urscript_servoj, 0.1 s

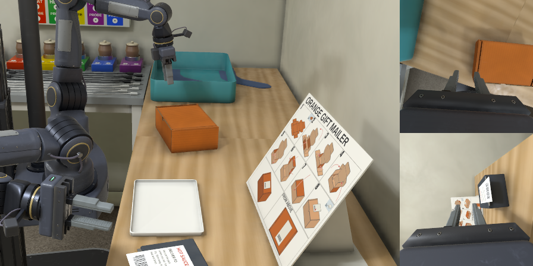R joints -27 -71 -67 86 -7 41 14, 129 -733 154, 92 -38 -10, -11 1 -99, 28. L joints -60 10 -38 97 -16 75 29, 404 141 163, 14 1 -99, 7 -100 0, 36. Torso joints 343. Base. Camera 83 -1623 677, 22 90 -37, 97 -23 3
servoj([-0.4724, -1.2435, -1.1646, 1.5061, -0.1243, 0.7134, 0.2401]) # right
rq_move(190) # right
servoj([-1.0495, 0.1789, -0.6690, 1.6975, -0.2868, 1.3150, 0.5038]) # left
rq_move(172) # left
set_torso([0.343])
set_base([0.000, 0.000, 0.0000])

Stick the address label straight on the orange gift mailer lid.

servoj([-0.5076, -1.2474, -1.1865, 1.4526, -0.1180, 0.6838, 0.2470]) # right
